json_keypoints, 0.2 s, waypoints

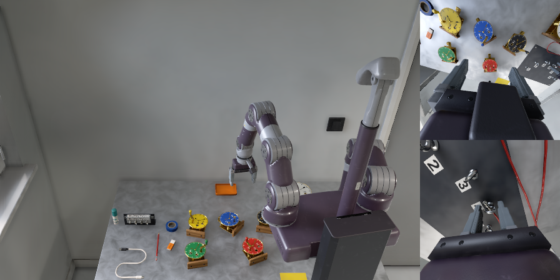R 350 -271 29, 0 0 -100, 90 -43 0, 36. L 438 221 336, 0 0 -100, 0 -100 0, 94. Base. Camera -980 669 1645, 79 -16 -59, -20 -98 1
{"right": {"points": [350.4, -270.2, 148.5, 325.3, -258.5, 28.5, 375.3, -282.7, 28.5]}, "left": {"points": [438.0, 221.2, 455.8, 437.8, 164.3, 335.8, 437.8, 278.3, 335.8]}, "base": [0.0, 0.0, 0.000]}

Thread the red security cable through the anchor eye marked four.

{"right": {"points": [355.8, -256.3, 146.7, 330.8, -244.4, 26.6, 380.8, -268.6, 26.7]}, "left": {"points": [438.1, 221.6, 455.7, 437.8, 164.5, 335.8, 437.9, 278.5, 335.7]}, "base": [0.0, -0.1, 0.000]}
